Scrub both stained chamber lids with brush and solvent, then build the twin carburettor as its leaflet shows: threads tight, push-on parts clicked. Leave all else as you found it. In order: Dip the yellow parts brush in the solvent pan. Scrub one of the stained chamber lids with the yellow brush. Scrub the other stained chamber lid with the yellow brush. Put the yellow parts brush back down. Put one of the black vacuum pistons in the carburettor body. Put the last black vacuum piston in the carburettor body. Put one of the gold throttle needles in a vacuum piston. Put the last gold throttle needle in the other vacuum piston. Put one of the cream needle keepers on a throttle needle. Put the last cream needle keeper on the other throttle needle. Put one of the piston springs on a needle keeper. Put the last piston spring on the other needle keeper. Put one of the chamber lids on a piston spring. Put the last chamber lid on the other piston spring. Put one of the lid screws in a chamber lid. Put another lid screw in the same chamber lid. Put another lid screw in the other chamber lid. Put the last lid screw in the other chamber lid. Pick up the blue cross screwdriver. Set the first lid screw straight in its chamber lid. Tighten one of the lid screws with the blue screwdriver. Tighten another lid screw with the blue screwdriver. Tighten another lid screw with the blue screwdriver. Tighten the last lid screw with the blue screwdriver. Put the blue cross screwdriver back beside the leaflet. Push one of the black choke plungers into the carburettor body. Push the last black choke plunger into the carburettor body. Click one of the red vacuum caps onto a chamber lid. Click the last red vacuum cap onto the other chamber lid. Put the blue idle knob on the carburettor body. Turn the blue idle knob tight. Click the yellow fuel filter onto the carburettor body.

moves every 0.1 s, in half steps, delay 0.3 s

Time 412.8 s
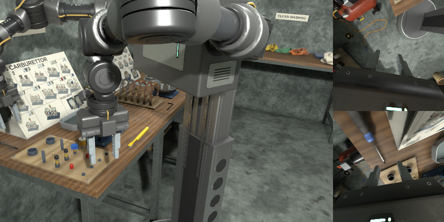C524 R372619476514599505554488583049e379524526 L470598394500600500587500550047e499504347

R611454483484522491500
R614452481484522491500
R610454480484522491500
R606458479483522493500
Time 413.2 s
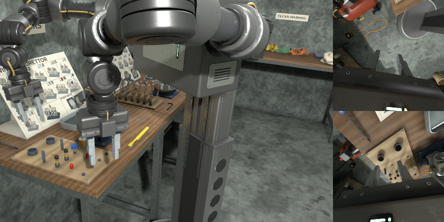C524 R394610472519598491566494575049e380523537 L469599394500600500587500550047e499505347

R586466485487518494500e499494502
R564474489491512495500e498490493
R535486494495508496500e500492494
hold
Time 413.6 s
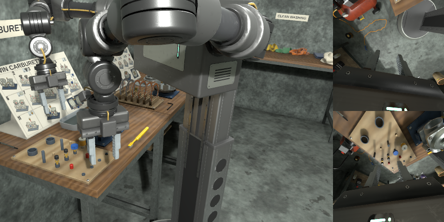C524 R416601468520595477576500564049e380522540 L469599394500600500587500550047e499505347

hold
R500500500 L500500500
hold
B499500495
